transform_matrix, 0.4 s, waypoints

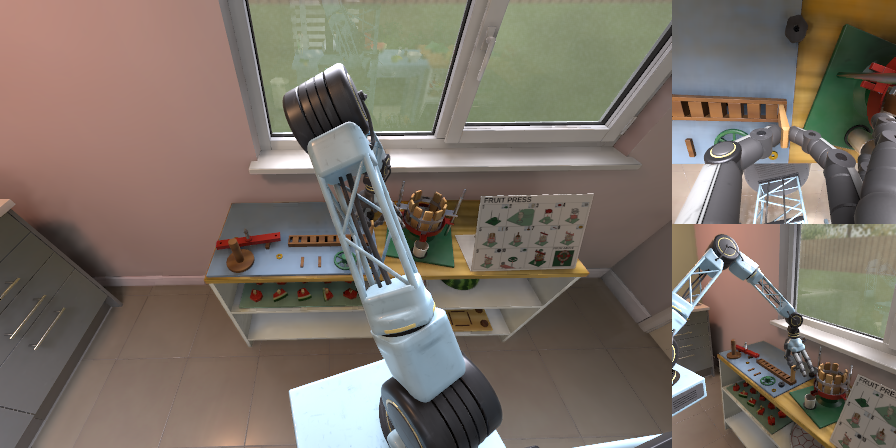R 704 -172 129, -2 -6 -100, -26 -96 6, 4, tips 0 -14 175, 30 115 165, 0 13 177, -30 115 165. Camera 17 181 919, 66 -19 -72, -28 -96 0
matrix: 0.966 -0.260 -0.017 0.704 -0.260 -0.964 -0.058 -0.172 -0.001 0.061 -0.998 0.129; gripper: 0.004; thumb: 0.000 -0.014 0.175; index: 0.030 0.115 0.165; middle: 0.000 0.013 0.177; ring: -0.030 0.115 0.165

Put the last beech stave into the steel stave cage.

matrix: 0.931 -0.365 -0.019 0.718 -0.365 -0.930 -0.048 -0.177 0.000 0.052 -0.999 0.184; gripper: 0.000; thumb: 0.000 -0.002 0.169; index: 0.030 0.103 0.173; middle: 0.000 -0.008 0.168; ring: -0.030 0.102 0.173
